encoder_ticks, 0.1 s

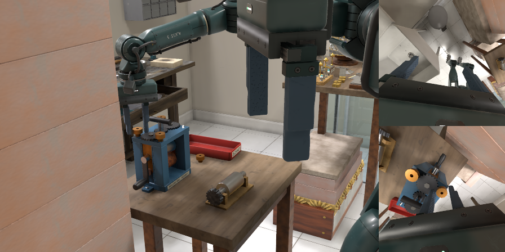R joints 94 36 -109 57 -78 78 101, 597 -320 162, 0 0 -100, 99 13 0, 33. L joints -27 132 33 84 126 -93 17, 455 382 414, 0 0 -100, 0 -100 0, 110. Torso joints 418. Base. Camera 577 769 561, -10 -93 -35, -99 12 -4
3122,2458,807,2691,1165,2937,3200,33,1738,3549,2427,3003,3486,995,2238,110,418,0,0,2048

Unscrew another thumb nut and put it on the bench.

3132,2457,788,2694,1178,2929,3507,33,1739,3550,2427,3001,3486,994,2237,110,417,0,0,2048
